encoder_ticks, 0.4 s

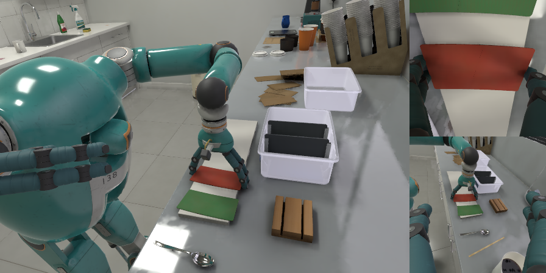R joints 26 58 57 130 127 -87 66, 308 -273 293, 41 87 -29, 91 -34 25, 126, tips 0 -75 146, 12 74 147, -12 74 147. L joints 101 47 -71 113 -89 91 -98, 410 54 17, 0 1 -100, -99 10 0, 126, tips 0 74 145, 12 -76 146, -12 -74 146. Torso joints 439. Base. Camera 575 -499 482, -28 81 -51, 96 29 -8
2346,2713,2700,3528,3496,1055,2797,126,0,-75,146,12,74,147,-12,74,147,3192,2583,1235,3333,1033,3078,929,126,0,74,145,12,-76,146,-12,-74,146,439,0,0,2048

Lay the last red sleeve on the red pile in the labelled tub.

2346,2713,2700,3529,3496,1055,2798,126,0,-75,146,12,74,147,-12,74,147,3215,2610,1258,3359,1053,3095,939,117,0,66,148,12,-70,148,-12,-67,149,439,0,0,2048
